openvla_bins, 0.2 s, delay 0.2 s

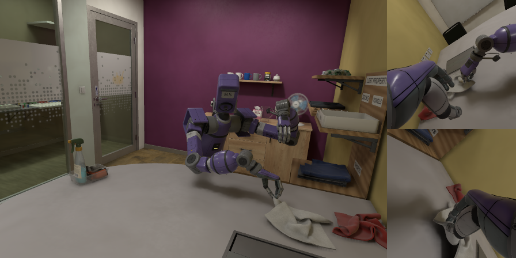R 380 315 1106, 16 98 -12, 98 -17 -6, 0, tips 14 43 122, 21 56 125, 4 55 124, -13 51 122. L 474 61 1274, -7 100 5, 18 -3 98, 46, tips 15 -16 124, 21 -78 125, 4 -77 126, -13 -78 121. Base. Camera 617, 4 -97 -22

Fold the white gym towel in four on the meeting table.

111 115 131 134 126 127 0 130 134 123 128 124 125 128 125 127 128 127 128 128 128 128 128 128 128 124 128 128 128 128 128 128 128 128 128 128 128 128 128 128 128
